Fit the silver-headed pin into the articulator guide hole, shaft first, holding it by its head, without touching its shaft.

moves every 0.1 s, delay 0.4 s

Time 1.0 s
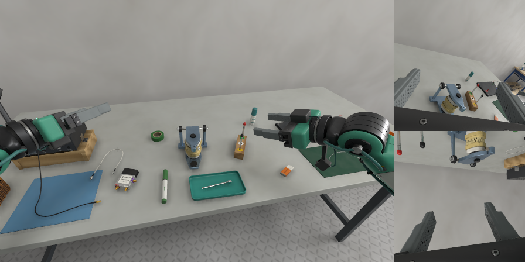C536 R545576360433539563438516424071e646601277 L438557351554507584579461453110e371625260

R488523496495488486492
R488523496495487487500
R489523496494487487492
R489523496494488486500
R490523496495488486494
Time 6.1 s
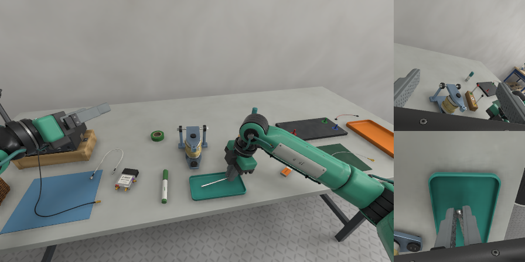C536 R528627357478598503537511408010e618601313 L438557351554507584579461453110e371625259

R492477504514486497500
R491477504514486497500
R490476504514487497500
R490476504514487497500
R490477505514487497500e495494506
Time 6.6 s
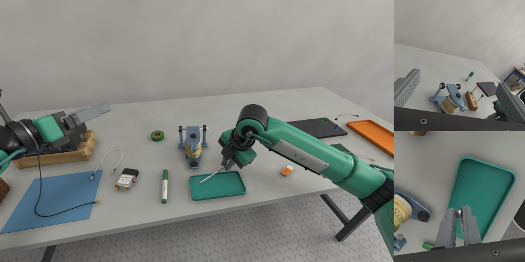C536 R524615360481595523559530425010e616595317 L438557351554507584579461453110e371625259

R490477505514487498500
R490478505514487498500
R490478505514487497500 L501499499
R489479505514487497500
R488479505514487497500
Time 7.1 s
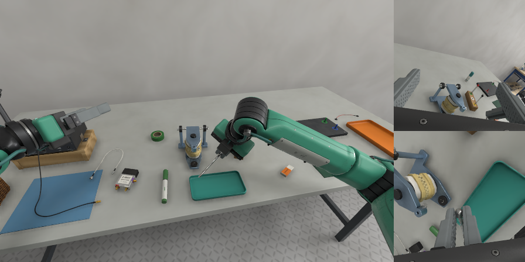C536 R519603362478588542576542452010e614590320 L438557351554507584579461453110e371625260

R488480505514487497500
R489480505514487497500
R490481506514487497500
R490482505514486497500
R489484505514486498500
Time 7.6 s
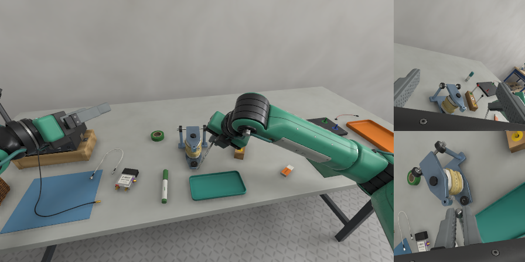C536 R513592366470577557587546483010e613586322 L438557351554507584579461453110e371625260

R490484505514487498500
R490486505514487497500
R490487504514487497500
R491489504514487497500
R491490504514487497500
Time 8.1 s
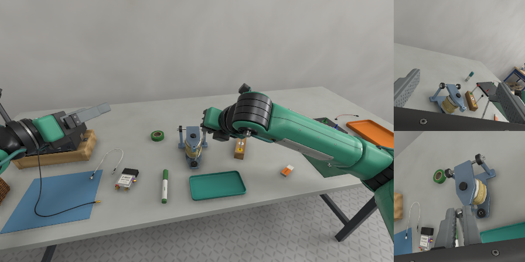C536 R507584369459563566589542516010e615583322 L438557351554507584579461453110e371625260

R492493504514487497500
R492495503514487498500
R493497503514486498500
R493499502514486497500
R494502502514487497500
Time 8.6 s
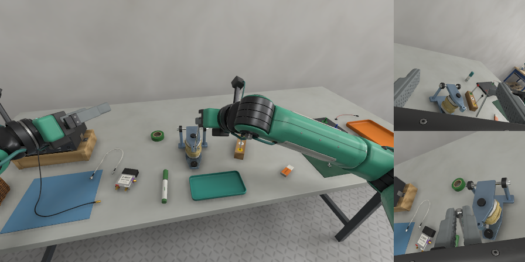C536 R502578372446549569584528546010e618582321 L438557351554507584579461453110e371625260

R495503502514487497500
R496504502512488498500
R498504501510490498500
R498503500508493499500
R499502499505496499500
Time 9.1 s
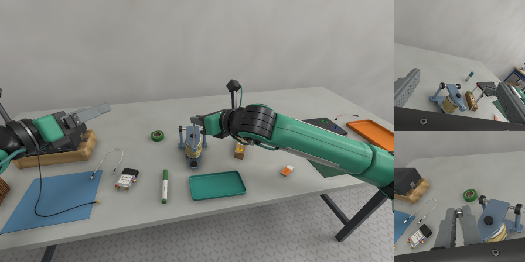C536 R498579373431534564570509570010e622584317 L438557351554507584579461453110e371625260

R499501499503498499500
R500500499
hold
hold
hold
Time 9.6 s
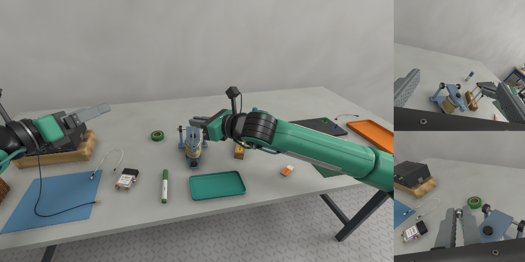C536 R497581374425529560562498579010e625584315 L438557351554507584579461453110e371625260

R501500500
R502502502
R502503504
R502503503
R501504501
R500505499
R500505499
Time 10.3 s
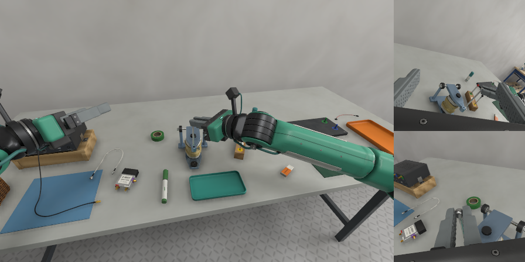C536 R497582375425528560562498579010e625584315 L438557351554507584579461453110e371625260

R500504499
R501504499
R500504499
R500503499499500500500
hold
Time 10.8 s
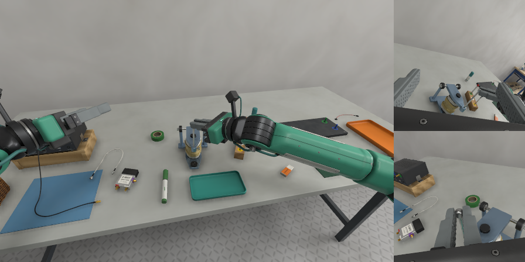C536 R498584376425528560562498579010e625585314 L438557351554507584579461453110e371625260

hold
R500500498
R500507498
R500515498
R501523498
R501527498
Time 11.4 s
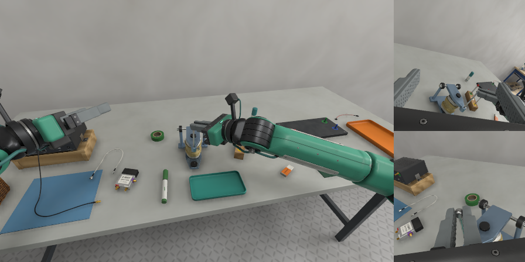C536 R497586376425529560562498579010e625586314 L438557351554507584579461453110e371625260

R500528498
R500526498
R500522498
R500518498
R500510498
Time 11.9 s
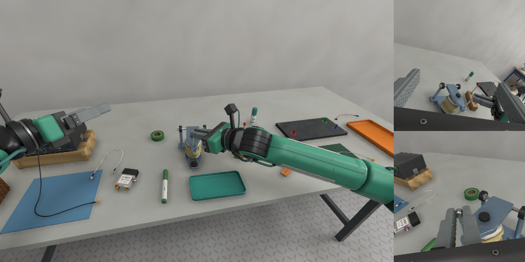C536 R498596376425528560562498579010e625594311 L438557351554507584579461453110e371625260

R500505497
hold
hold
R500499499500500500500
hold
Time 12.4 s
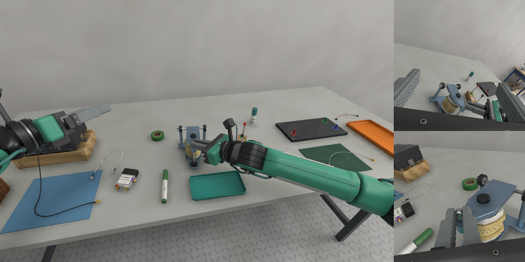C536 R498606376425529560562498578010e624599309 L438557351554507584579461453110e371625259

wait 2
R500499499500500500511
hold
R501499498500500500522
R507496493
R515492486500499499500
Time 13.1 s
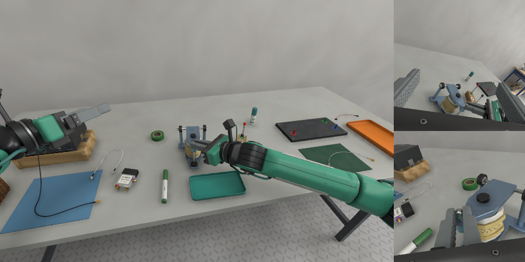C536 R498606376425528560562498578021e624599309 L438557351554507584579461453110e371625260

R524485479
R530480475
R531479475
R527481478
R519485484
